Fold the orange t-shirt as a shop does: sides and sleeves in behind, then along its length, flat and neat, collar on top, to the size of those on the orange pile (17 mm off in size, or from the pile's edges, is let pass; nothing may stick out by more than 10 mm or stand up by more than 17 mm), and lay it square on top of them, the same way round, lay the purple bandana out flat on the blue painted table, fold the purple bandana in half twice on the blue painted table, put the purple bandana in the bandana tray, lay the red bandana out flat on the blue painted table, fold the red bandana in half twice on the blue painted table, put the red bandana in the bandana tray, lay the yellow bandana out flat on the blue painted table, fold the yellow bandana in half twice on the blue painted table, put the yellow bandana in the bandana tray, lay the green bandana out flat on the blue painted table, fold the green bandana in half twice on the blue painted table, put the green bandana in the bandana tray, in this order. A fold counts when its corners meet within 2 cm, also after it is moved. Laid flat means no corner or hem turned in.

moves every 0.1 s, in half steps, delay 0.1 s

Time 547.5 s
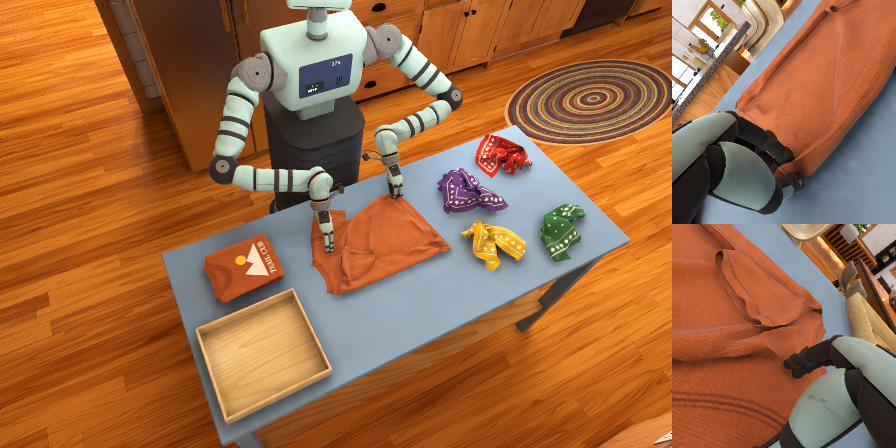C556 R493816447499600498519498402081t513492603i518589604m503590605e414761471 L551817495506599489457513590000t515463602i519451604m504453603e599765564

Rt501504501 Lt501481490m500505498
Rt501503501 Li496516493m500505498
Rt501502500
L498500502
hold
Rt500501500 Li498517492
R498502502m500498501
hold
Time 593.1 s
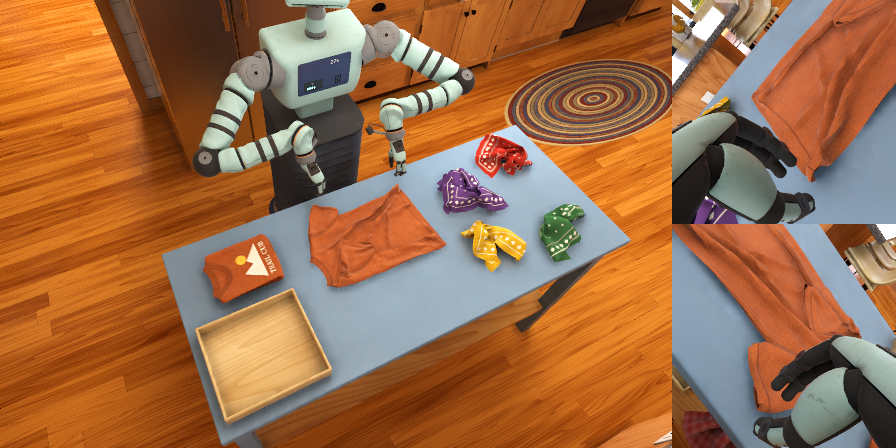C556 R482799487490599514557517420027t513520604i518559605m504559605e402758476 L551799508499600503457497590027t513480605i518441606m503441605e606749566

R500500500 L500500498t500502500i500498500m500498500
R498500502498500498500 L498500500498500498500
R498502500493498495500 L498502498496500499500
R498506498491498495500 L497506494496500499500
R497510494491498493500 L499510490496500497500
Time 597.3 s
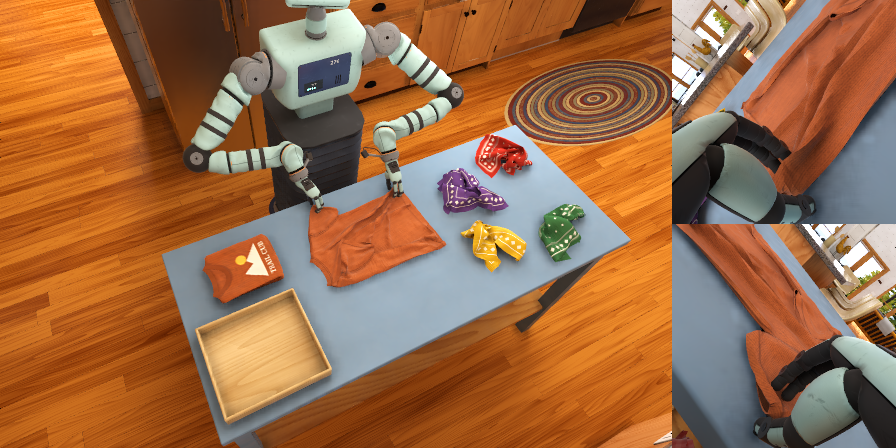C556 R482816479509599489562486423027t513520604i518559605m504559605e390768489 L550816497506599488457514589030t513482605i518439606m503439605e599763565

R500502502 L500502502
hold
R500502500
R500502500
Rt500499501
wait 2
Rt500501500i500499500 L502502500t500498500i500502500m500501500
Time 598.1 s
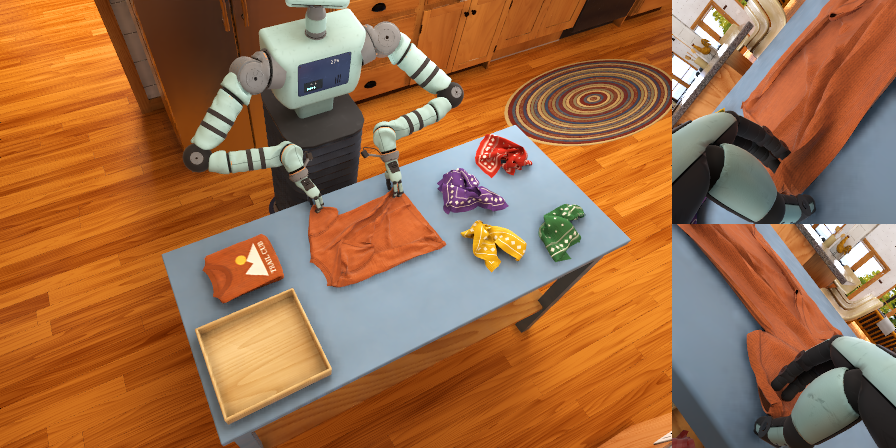C556 R482816479509599489562486423026t512521604i518559605m504559605e390768489 L550816497506599488457513589030t513482604i518439606m503439605e599763565

R502502498t501507498i500495499m500497499 L502502498t500493499i500505499m500503499
Rt501514497i499490498m500495499 L501502496t501486497i500509498m500505498
R504502498t502523493i499485496m500492498 Lt502477493i499514496m500508497
R504498498t502523491i499485495m500491498 L502500498t502481494i499512497
R502496500t502518492i500488495m500492497 L502498500t502482492i499512495m501508498
R500498500i500488495m500494498 L502498500t501488495i500510497m501506499
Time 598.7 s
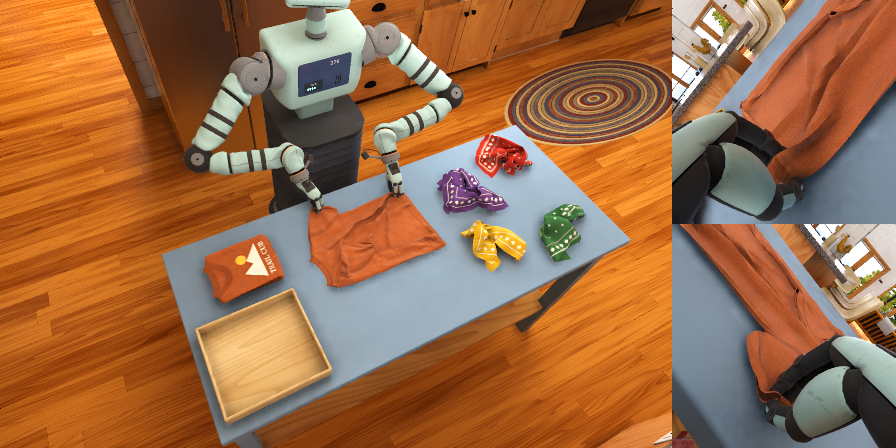C556 R482816478509599489562486423001t513536601i517548603m504552603e390769489 L551816496506599488457513589002t514464600i517451603m503447603e599763564

R502502500t502515493m500495498 L502500500t501488495i500511496m500505499
R504502498i499487495m500495499 L502502498t502487495i500512496m500504500
R503504496t502516493i499486495m500494499 L501504496t502486494i499513495m500504499
L501502496t502485493i499514494m500505499
Rt502517492i499485494m501494498 L501502496i500515494
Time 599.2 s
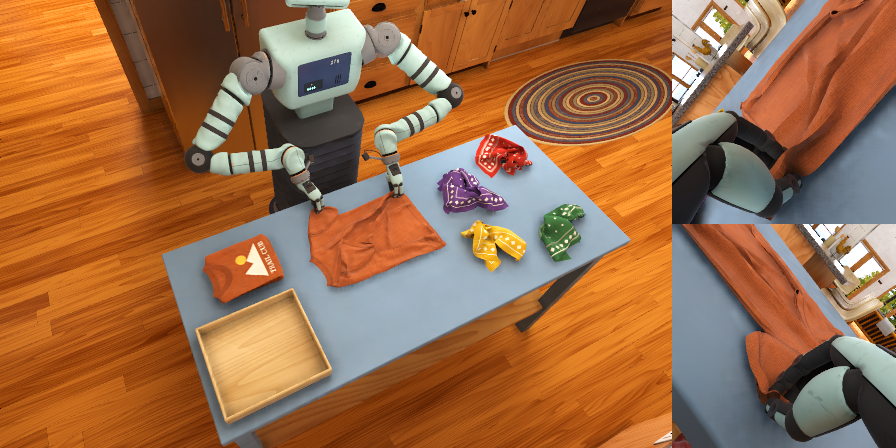C556 R483817478509599489562486423000t514537601i517549604m503549603e391769488 L551817496506599488457514589000t514462600i517451604m504452602e599763564

Rt502518492i499484494m501494498 L503502496t502485493m500505499
Rt502519491 Lt502484493
Ri501484493m500494498 Li498516494
R500504500m500493497 Lt501483492m500505498
Rt502520490i499483492
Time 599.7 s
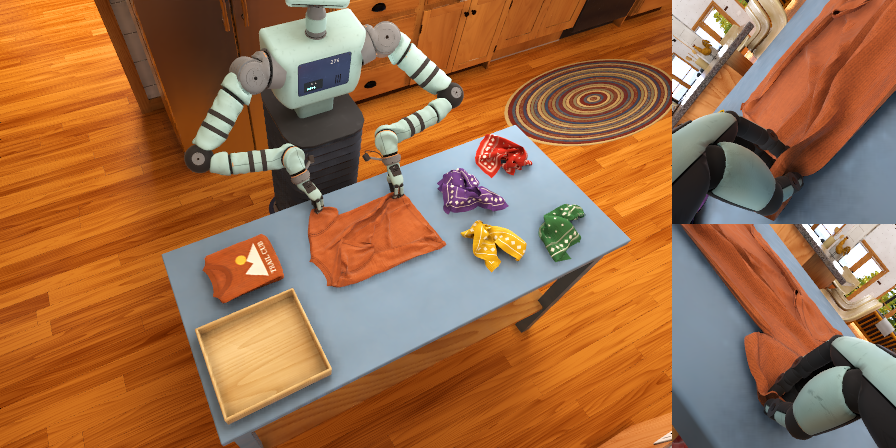C556 R483817478509599489562485423000t514536602i517548605m504547604e391769488 L552817495506599487457514589000t515462601i520451604m504454603e599763564

R500502502i497484493 Lt502482491i498517493
L500502502500500500500m501505498
hold
R498504500i500484493m501493497 Lt503481491m501505498
Rt504520490 Li501518492
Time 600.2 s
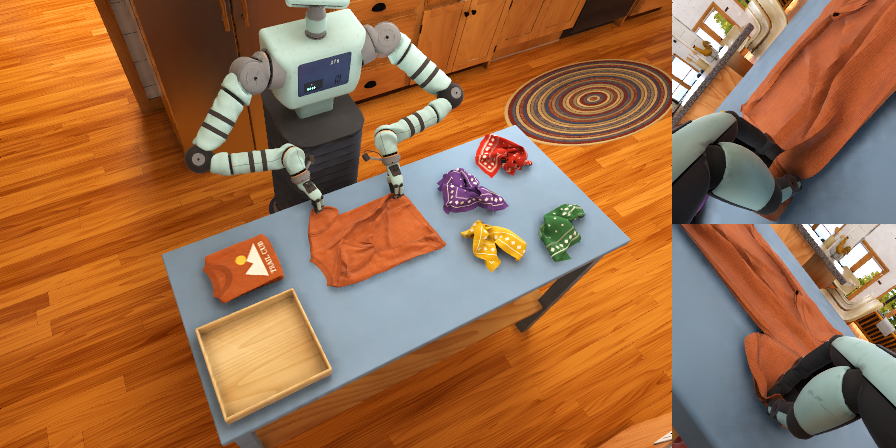C556 R483817478509599489562486423000t511537602i516547604m503547604e391769488 L551817494506599487457514589000t513463602i516451605m504455603e599763564

Lt503481490m500506497
Lt503480490
hold
hold
R500500498502502502500 L502500502i502519492
R501496496 L502498502502500502500
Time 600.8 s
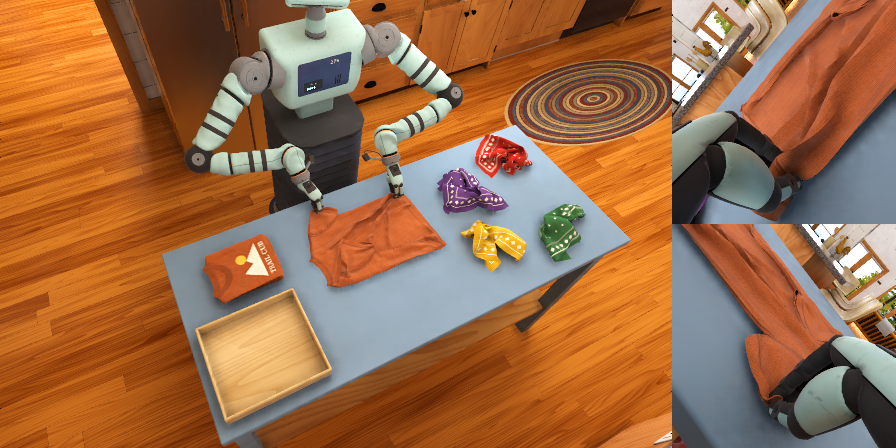C556 R483817477509599489562486423000t510537602i514547604m504547604e391769488 L551817494506599487457514589000t512462602i514451605m503455604e599763564

R503488494502502504500 L504494500504500501500
R505480491504502503500 L502488498504500501500m501506497
R507474489504502503500 L501482496504500503500
R506470487505502505500 L501480494506500503500
R508466485505502505500 L503480494506500503500
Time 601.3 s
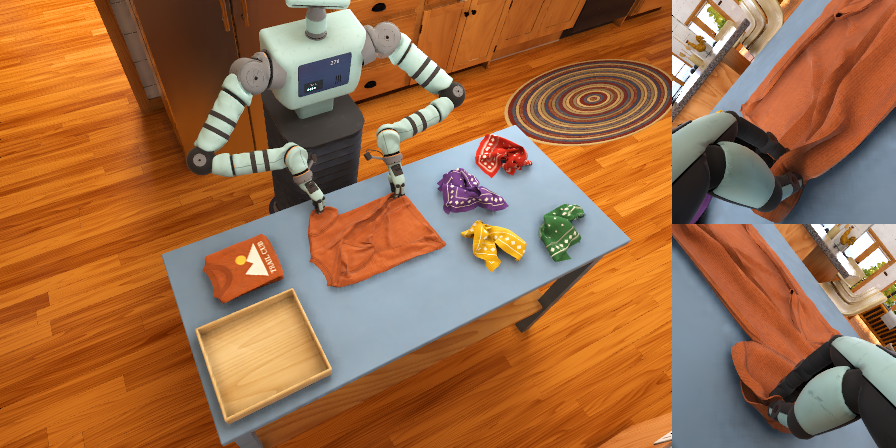C556 R485812475506600492561491421000t510537602i514547605m504547604e393767486 L552814493504600491457510590000t514462602i519452605m504456603e600761563

R508466483507504505500 L505478493506500503500m500506497
R510468481507504505500 L505478491508500503500
R510470481507502505500 L505480491508500503500
R510472481506502503500 L505482491506500503500i498519491
R510476481504504503500 L505484491506500503500t502480489
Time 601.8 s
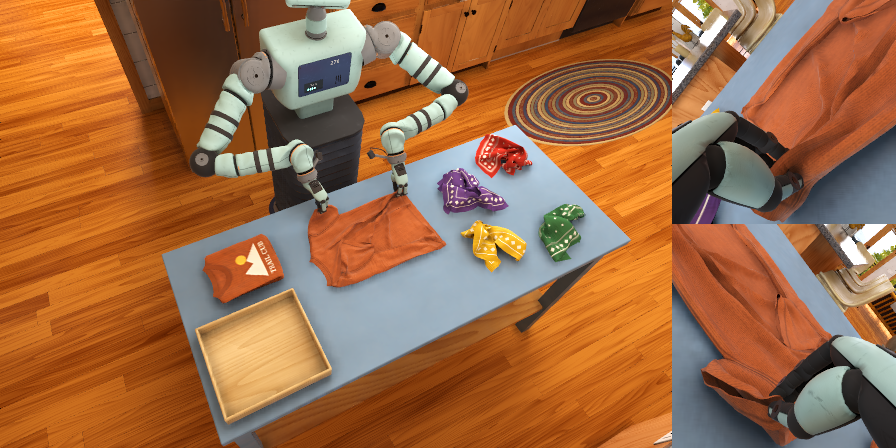C556 R487804469501600499559499419000t510537602i514547605m504547604e398762480 L553809491501600498457502590000t514462602i519452605m503456603e601756560

R511478478505504505500 L505486489506500503500
R513480478507502505500 L506488487506500503500
R515482474506500503500 L508490485509500505500
R518484468506500503500 L510488483509500505500
R520482463507502505500 L511488478508500503500
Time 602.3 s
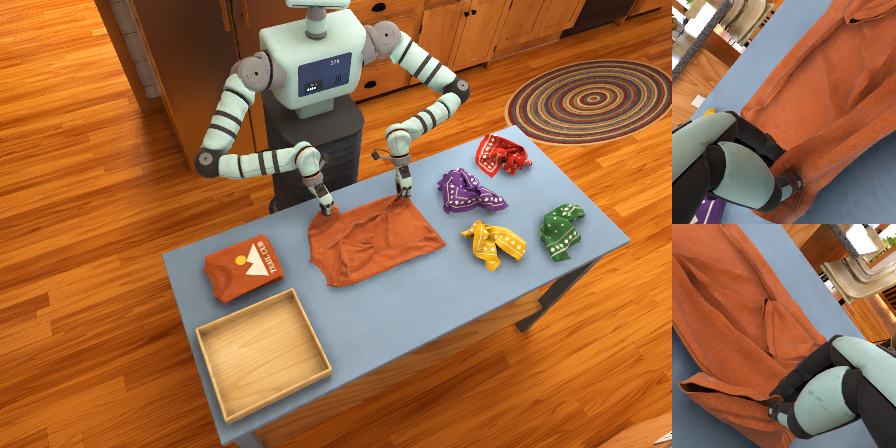C556 R491800462497600505557506418000t510537602i514547605m504547604e403758475 L555806487497600506457494590000t513462602i517451605m503456603e601752557

R519482461507502505500 L511488478508500503500
R519484461507502505500 L511488476509500505500
R519484461505502505500 L511488476509500505500
R519484461504502503500 L511490476509500505500
R520486463506500503500 L511492476508500503500
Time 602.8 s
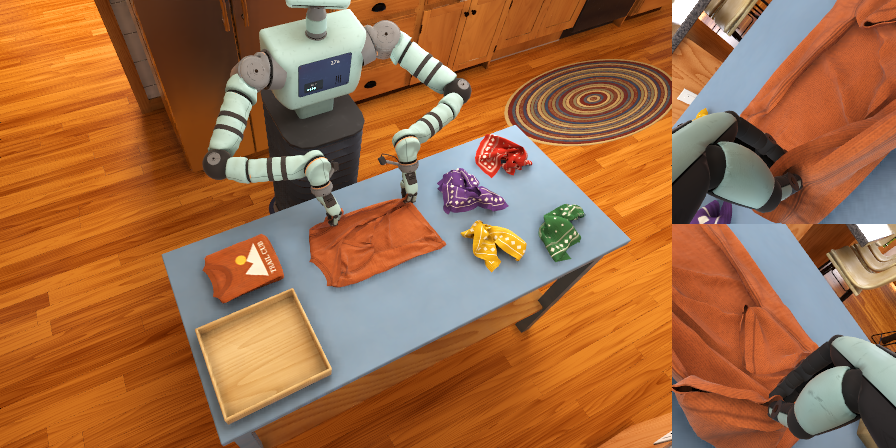C556 R496796451491599511555514418000t510537602i514547605m504547604e411754470 L558804480493599514458484589000t513462602i517451605m503456603e600749553

R518488466504500503500 L511490478506500503500
R516490470504502503500 L510490481506500503500e494486483
R513490474504502503500 L508492485504500503500
R509490479 L506492487504500501500
R506492487500500502500 L505494491
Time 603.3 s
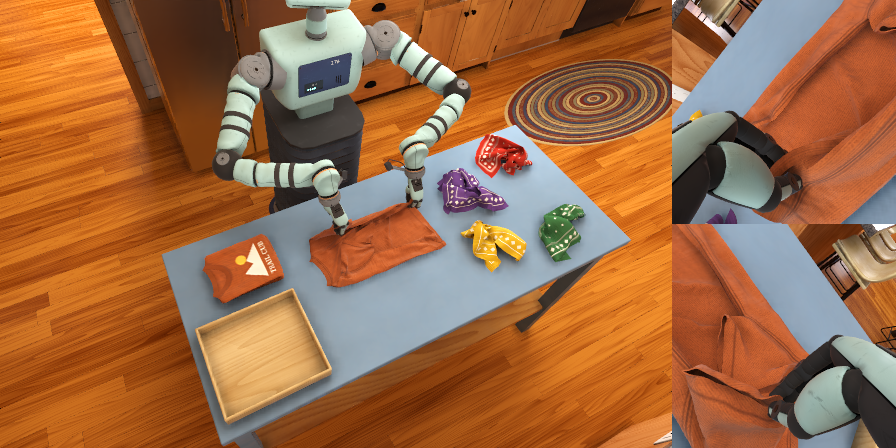C556 R501793442488598517554521418000t510537602i514547605m504547604e419751468 L561802475490597521458477588000t513462602i517452605m503456603e598746549

R505494491 L501496496502498502500
R502496498500500500500
L500496502500500500500
hold
hold
R502500498 L500498500
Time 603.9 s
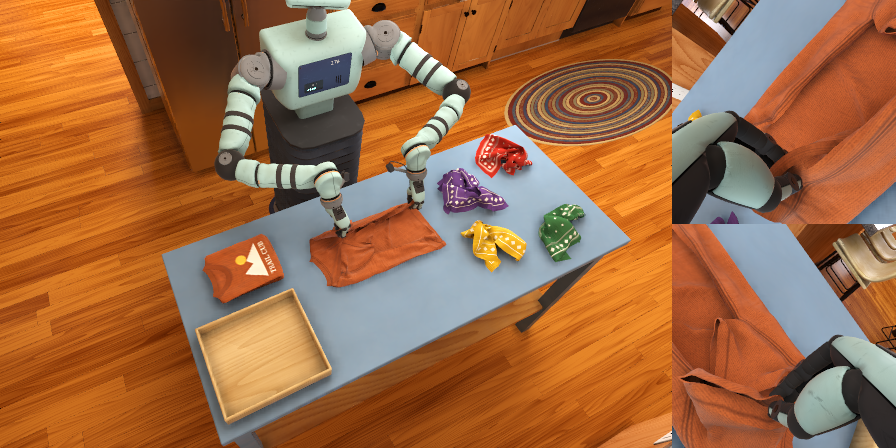C556 R502793440488598518554521419000t510537602i514547605m504547604e421750467 L562802474489597522458475587000t513462602i517452605m503456603e597745547

R503502494502500502500 L502500498502500502500
R507506489504500501500 L503502494506500503500
R508510485504500503500 L503504492508500503500
R509512479504500503500 L505506489509500505500
R513514476506500503500 L508506485511500505500
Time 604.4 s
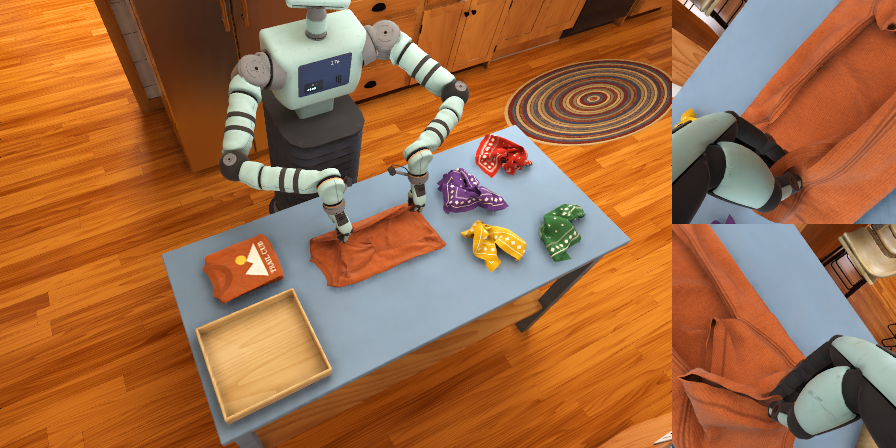C556 R503795437486597521553525419000t510537602i514547605m504547604e424751467 L563803472487595527459470586000t513462602i517452605m503456603e596746545

R515514474507500505500 L508506483511500505500
R517518472507500505500 L510508483513500506500
R517518472506500503500 L510508483513500506500
R516518470506500503500 L508508483513500504500
R515516472507500505500 L506506485511500505500
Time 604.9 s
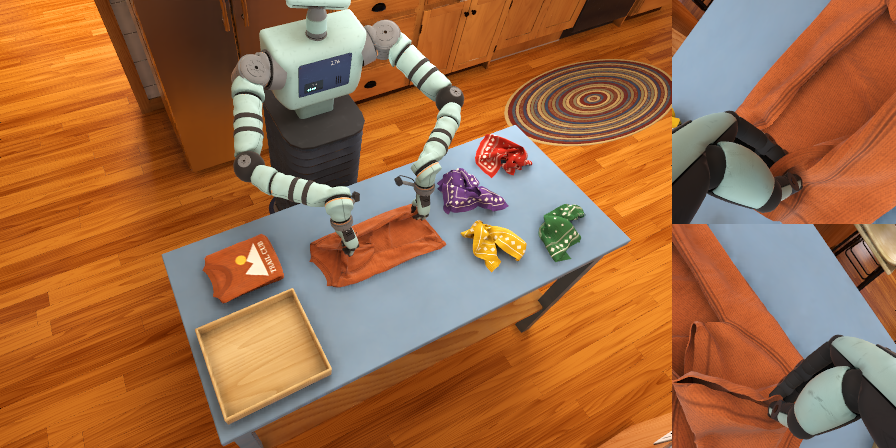C556 R508801429482594528552534422000t510537602i514547605m504547604e435751467 L565806467482590539461457581000t513463602i516452605m503456603e591746540

R513514476507500505500 L506506487511500505500
R511512478504500503500 L507504489509500505500
R510510483502500502500 L505504491506500503500
R507506489502500502500 L503502494504500501500t503479489
R503502496 L500500498504500501500
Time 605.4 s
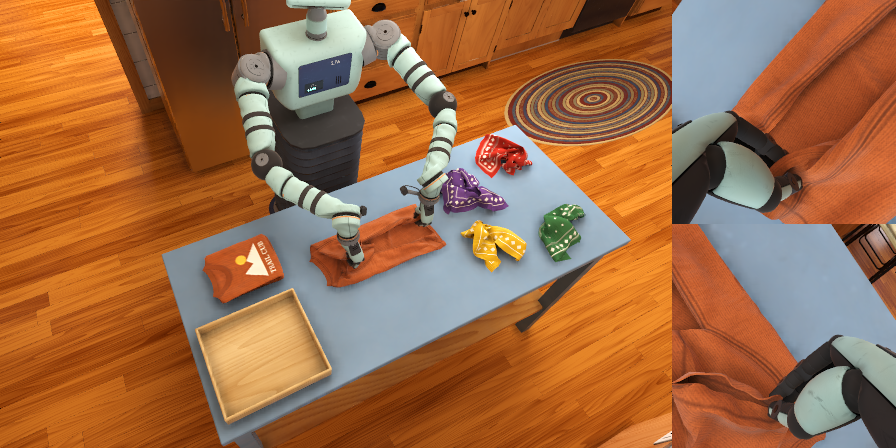C556 R511805422478592534551540424000t510537602i514547605m504547604e447750468 L567808463478586547463448577000t513463602i516452605m503456603e584747534

R500500500
L498496502m501506497
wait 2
R498496502
hold
R500496502 L500498500
R500498500 L502498498
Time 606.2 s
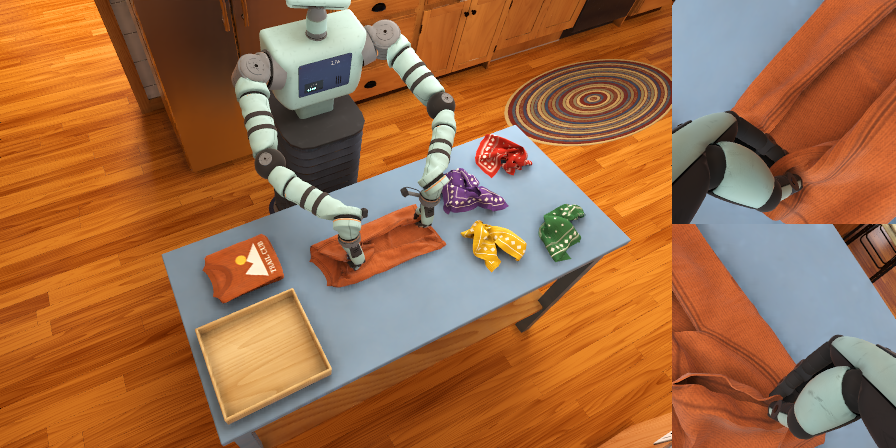C556 R512806421478591534551540424000t510537602i514547605m504547604e450750469 L567809463477585548463447576000t513463602i516452605m504456604e583747532

R502500498 L502500498
R503502496 L503500496
R503502494498500498500 L505502493502500502500
R503502494496500499500 L505502491
R505504493 L505502489
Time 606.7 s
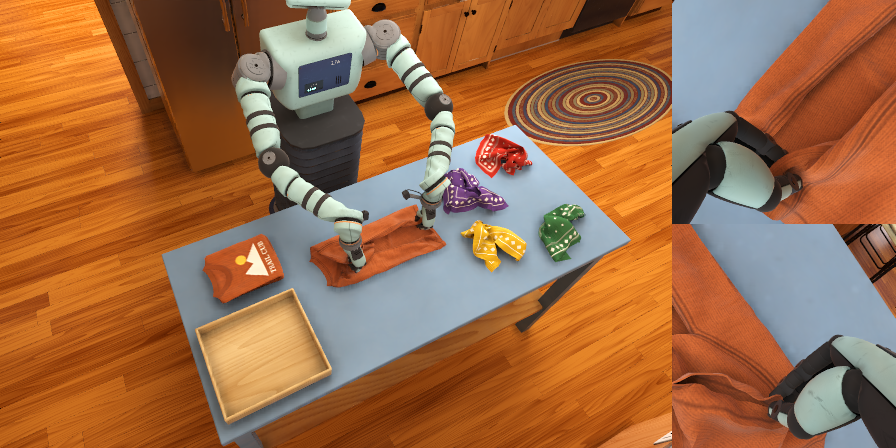C556 R512807420478591534551540424000t510537602i514547605m504547604e452750469 L568809461477585548463447576000t513463602i516452605m504456604e580747531

R505506491498500498500 L505504489500500500500
R503506492496500499500 L505504491
R503504494496500499500 L503504492502500500500
R503502494 L505502493
R503502496498500498500 L503500496500500500500
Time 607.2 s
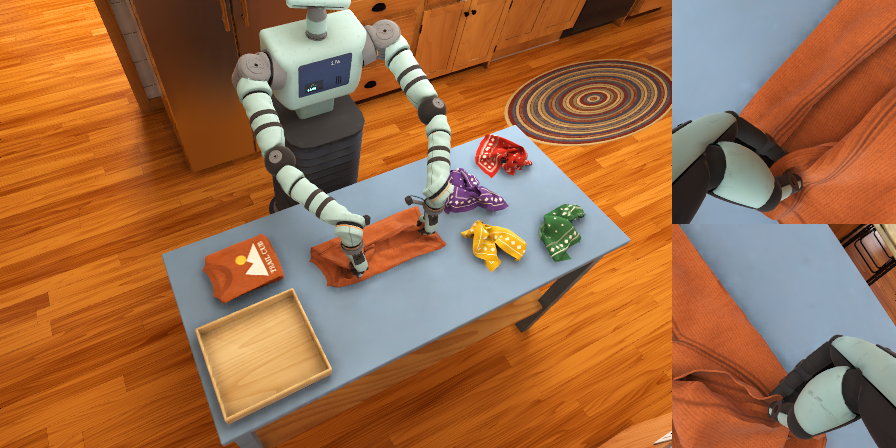C556 R514810417479593531551537423000t510537602i514547605m504547604e457749471 L570812457476583550464445575000t513463602i516452605m504456604e574747526

R502500500 L502500498
R500498502
L498496502
hold
hold
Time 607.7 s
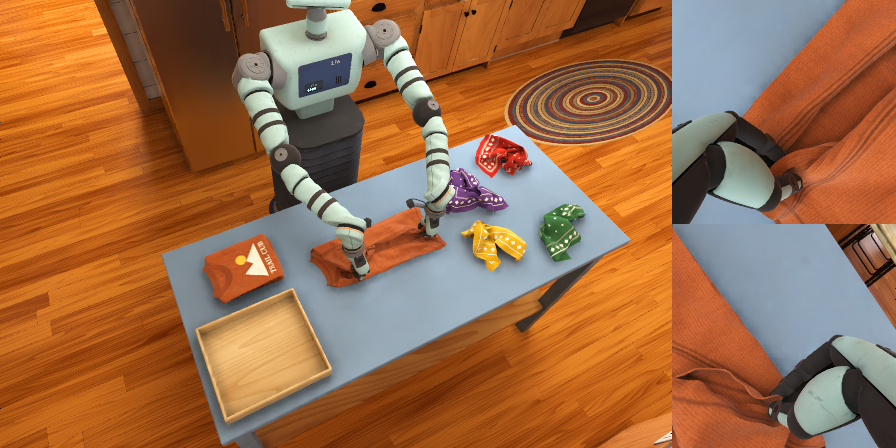C556 R515811415480593530552536422000t510537602i514547605m504547604e461748472 L570812456476583550464445575000t513463602i516452605m504456604e570747524

R497496504
hold
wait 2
R497494506 L499496508
R495494507 L497494508
R495494507
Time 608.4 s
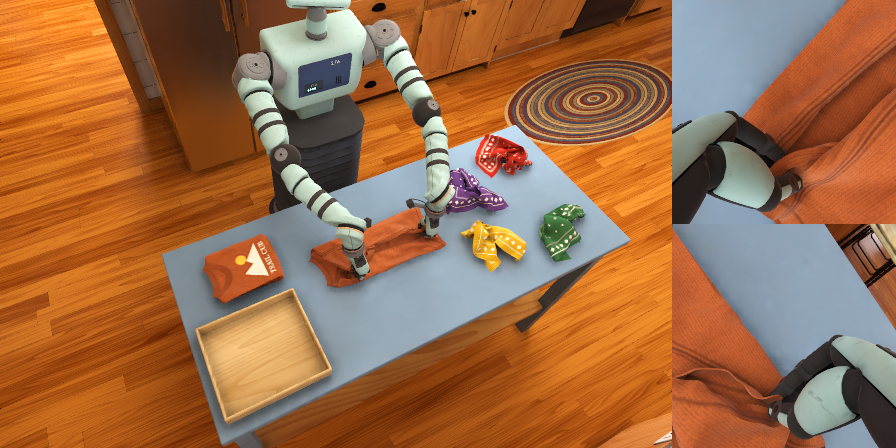C556 R515811415480593530552536422000t510537602i514547605m504547604e460748472 L570812456476583550464445575000t513463602i516452605m504456604e570747525

L499496506
hold
hold
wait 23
Rt505514494i502487495m500496498 L499496504t502486493i500514494m500502498
R499496504498500498500t503499500i502498499m500503500 L498496502498500500500t501501499i501502498m500494500
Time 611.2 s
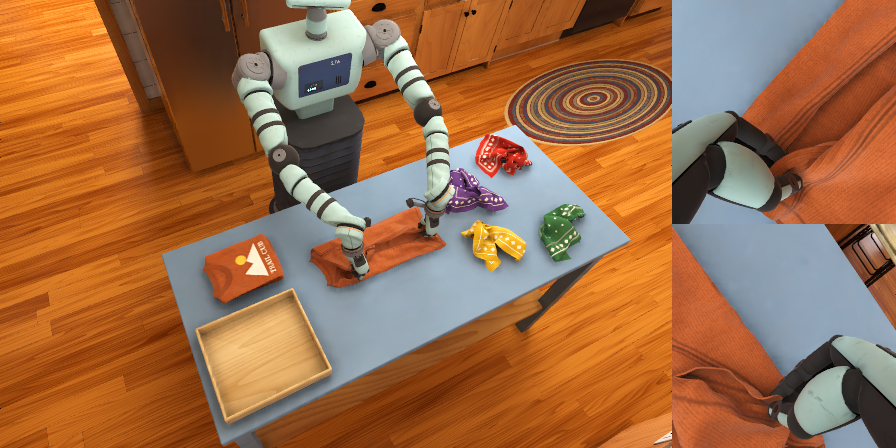C556 R515810415480593530552536422000t510537602i514547605m504547604e460749472 L570812456476583550464445575000t513463602i516452605m504456604e571747525

R500494502496500497500t503487502i502509500m500509501 L498494500496500499500t500514502i501493500m500488501
R498494502496500497500t502484503i502511501m500510501 L500494500496498497500t500517502i501491500m500487501
R498494502496500497500t502484502i502512501m500509501 L500494502496498497500t499517503i501490501m500490502
R500494500494500497500t500492501i501506501m500504500 L500494502494500499500t500508501i500495501m500496501
R500494500494500497500t500498500i501501500m500501500 L500494500494502499500t500502500i500499500
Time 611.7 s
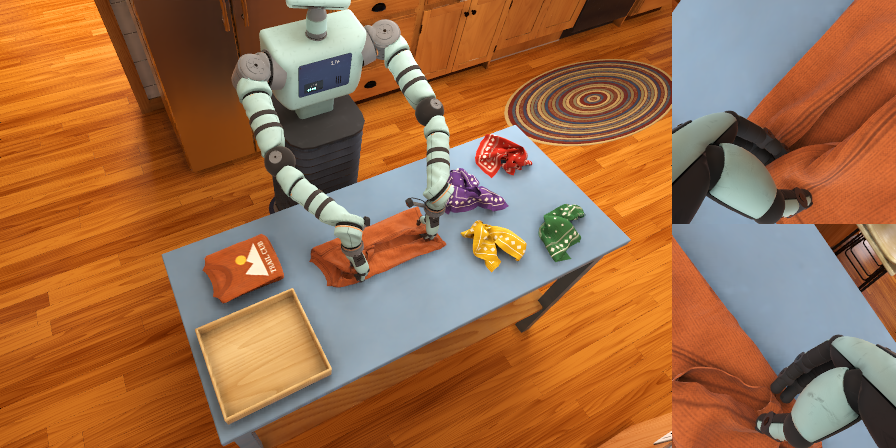C556 R515810414483595527553532421024t513521605i518557605m504558605e457750471 L571812455477585547462448577023t513478605i518443605m504443605e573747526

R500496502496500497500i500499500m500499500 L500492500494500497500
R500496500496500497500t500499500i500501500m500501500 L500492500494500497500t500501500i500499500m500499500
R500492500496500497500t500499500i500501500m500501500 L500492500494500497500
R498488502496500497500 L500490500492500497500
R498486500494500497500 L502486500491500495500
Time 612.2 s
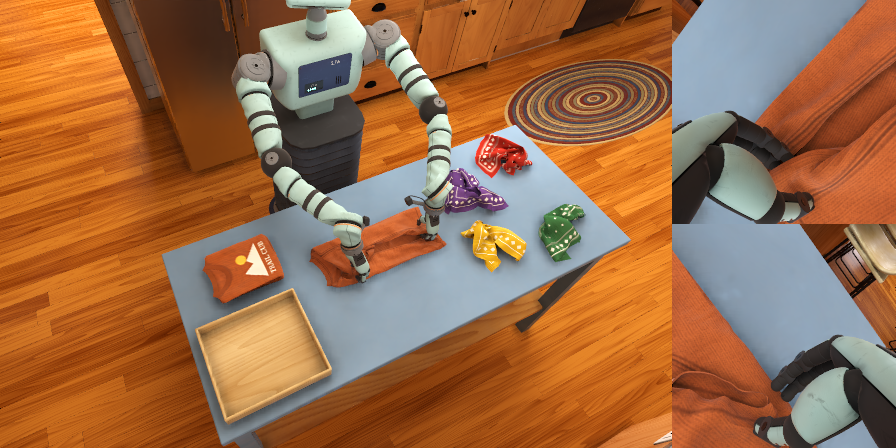C556 R516809413485596522553527420026t513520605i518559605m504559605e454751470 L571811454480589541462454580025t513480605i518442605m504442605e576747528

R500484500494500497500 L502484500491500495500
R500482502496500497500 L500482500492500497500
R498480502496500497500 L500482502492500497500
R497478504496500497500 L500480504491500495500
R495476507496500497500 L501478506489500495500
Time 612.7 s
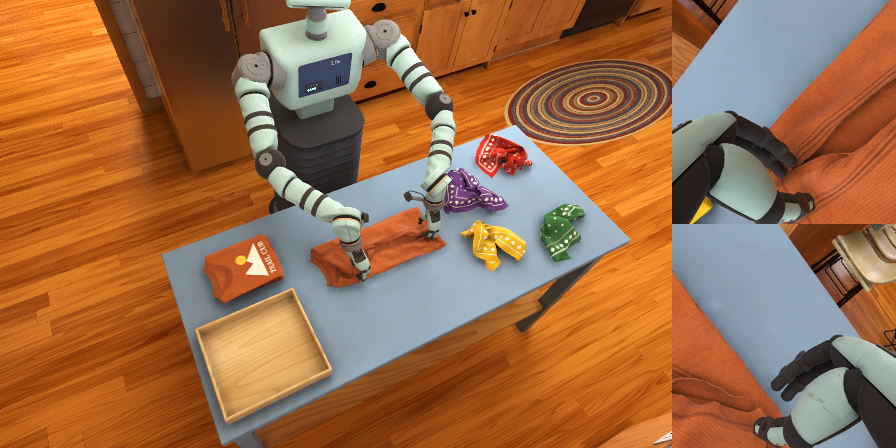C556 R516805413488598517554521419026t513520605i518559605m504559605e450751469 L572807453484593534460462584026t513480605i518441606m504441605e581746531

R491474509496500497500 L501474508489498495500
R492472513496500497500 L501472510489500495500
R490468513496500497500e473490493 L501470510487500494500
R488468514496500497500e473488491 L501470512487500494500
R488470516496500497500 L503470512489500495500e520484516
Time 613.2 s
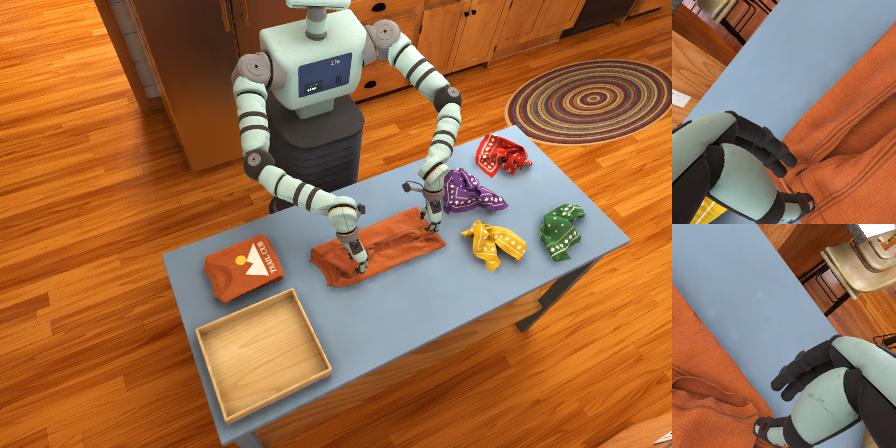C556 R515799415491599513555516418026t513520605i518559605m504559605e442750467 L572801454488596524458473587026t513480605i518441606m504442605e588744536

R488472516 L503472510489500495500
R490472513498500498500 L501474508489500495500
R491478511498500498500 L501480510492500497500
R493484509498500498500 L503484508496500499500
R495488507 L500488504498500498500
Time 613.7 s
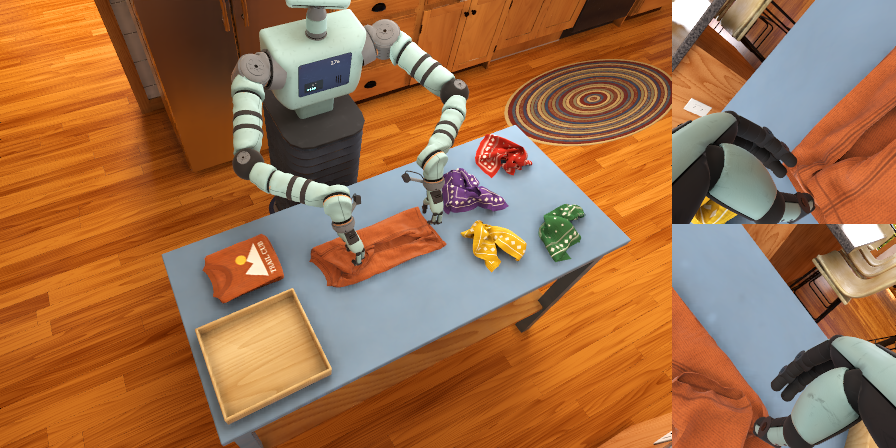C556 R512792418494599509555511417026t513520605i518559605m504559605e435747466 L573795456493599514457484589026t513480605i518441606m504442605e593741541

R499492504 L500492502
hold
hold
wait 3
R500496500
L500498500
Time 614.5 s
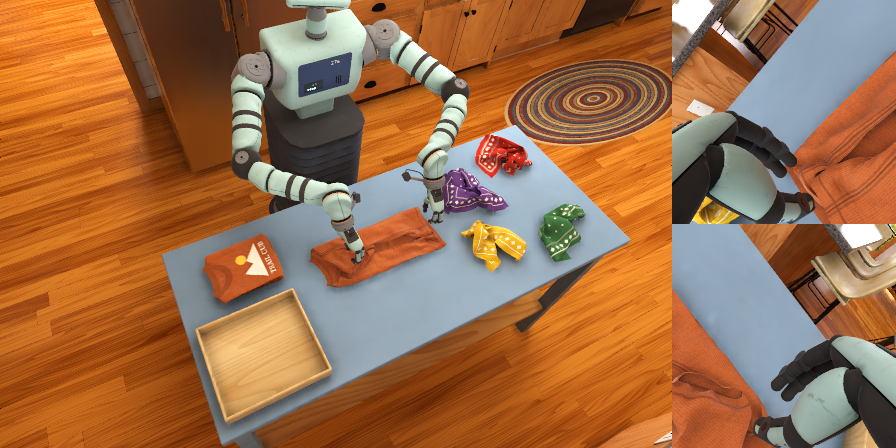C556 R512791418494599509555511417026t513520605i518559605m504559605e434747466 L574794456493599513457485589026t513480605i518441606m504442605e594740541

hold
hold
hold
R497500506498498500500 Lt500505500i500495500m500495500
R495502511498494498500 Lt500511500i500489500m500489500
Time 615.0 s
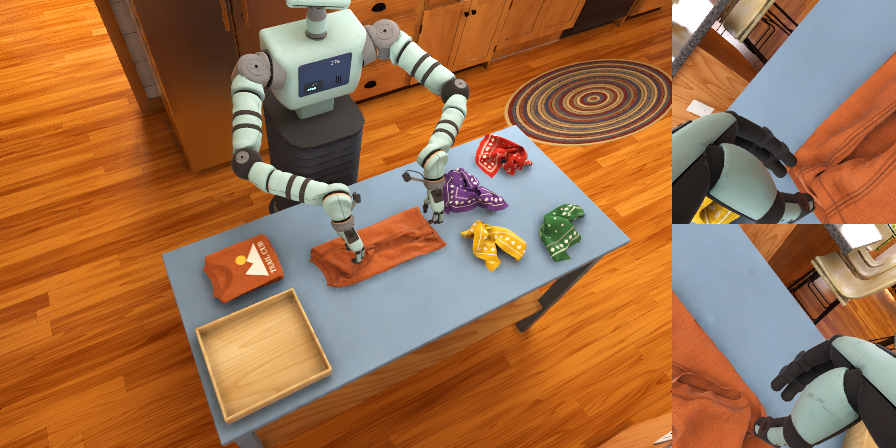C556 R512791418494599509555511417026t513520605i518559605m504559605e434747466 L574794456493599513457485589026t513480605i518441606m504441605e594740541

R494506515500488498500 Lt500516500i500485500m500485500
R492510519500484498500 L496498502498500498500t500518500i500482500m500483500
R491514523498482498500 Lt500517500i500482500m500482500
R489516528498478498500 Lt500516499i500485499m500483500
R488518530498474496500 Lt500511498i500491498
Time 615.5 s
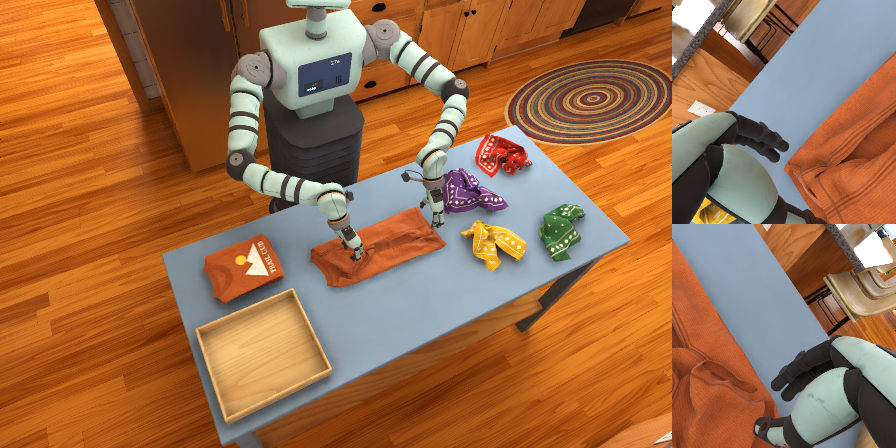C556 R510795423494600506566508426026t513520605i518559605m504559605e429750466 L573794456494599512457486589072t513502605i518417606m504419606e594740541

R487520528498474496500 L499498504498500500500i500496499
R489522528498474498500 L497498504
R489522528498474498500 L496498502498500498500
R491522527500476496500
R493522523500478496500 L496498502
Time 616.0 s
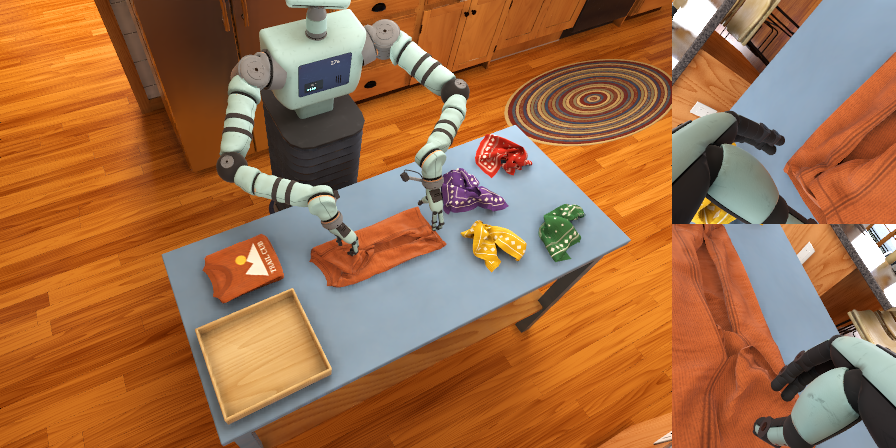C556 R507802430496600503583505444026t513520605i518559605m504559605e421754469 L573795456495599511457488589081t513510603i518411604m504411606e594741541

R496520517498482498500 L496498502498500500500
R499518512498486498500 L498500502
R503518508498490498500 L498500502498500498500
R503516506498492496500 L496500502496500499500
R505514505500494496500
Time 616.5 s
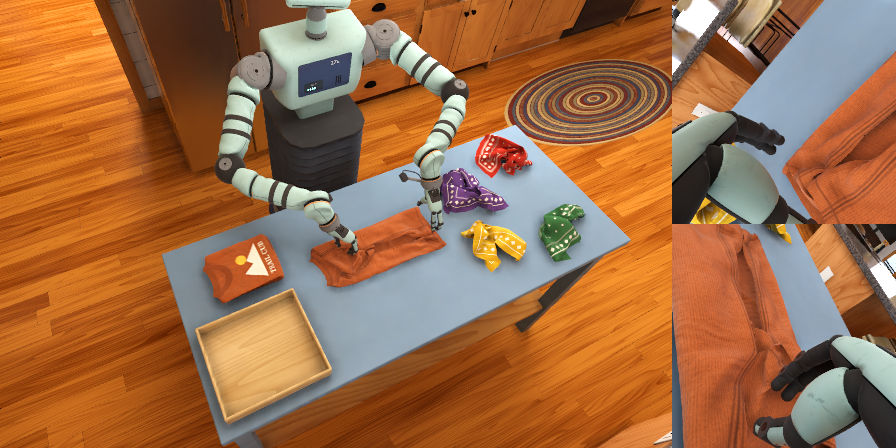C556 R507808433498600500590502457026t513520605i518559605m504559605e419758471 L572795456495599509457489590081t512510603i518411604m504411606e594741542

R507510505500498496500 L496498502498500498500
R508504503 L496500502
R510500501 L496500502498500498500
R516498500 L496500502
R518498500 L497500504498500498500
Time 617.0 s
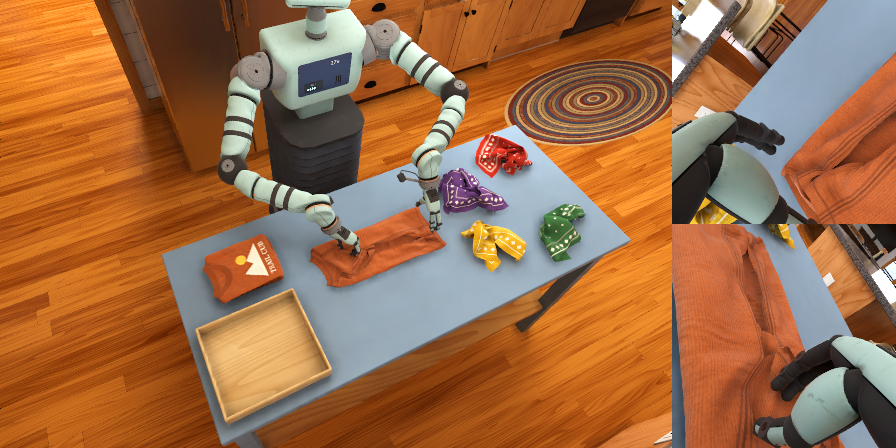C556 R510811433500600500591500458026t513520605i518559605m504559605e420761471 L572796456497600507457492590081t512510603i518411604m504411606e594742542

R520498498 L497500504
R522498497 L496500502498500498500
R524498497 L496500502496500499500
R524496495 L496500502
R522496495 L496500502498500500500
